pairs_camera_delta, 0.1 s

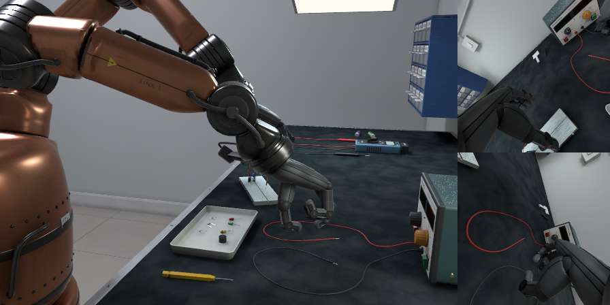R 118 116 629, 9 100 2, 95 -9 29, 11, tips 14 23 90, 15 56 92, 5 36 62, -8 34 55. L 73 8 838, 1 97 23, -99 4 -15, 75, tips 12 4 105, 18 -83 105, 3 -83 106, -11 -84 102. Camera 301, -1 -97 -24

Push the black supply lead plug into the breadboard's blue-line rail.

R: position x=-8 y=+13 z=+8 rotation rx=+7.5 ry=-3.0 rz=+1.4 grip=+1 thumb thumb_x=+0 thumb_y=+0 thumb_z=+0 index index_x=+0 index_y=+0 index_z=+0 middle middle_x=+0 middle_y=+0 middle_z=+0 ring ring_x=+0 ring_y=+0 ring_z=+0 | L: position x=+0 y=+0 z=+0 grip=+1 thumb thumb_x=+0 thumb_y=+0 thumb_z=+0 index index_x=+0 index_y=-1 index_z=+0 middle middle_x=+0 middle_y=+0 middle_z=+0 ring ring_x=+0 ring_y=+0 ring_z=+0
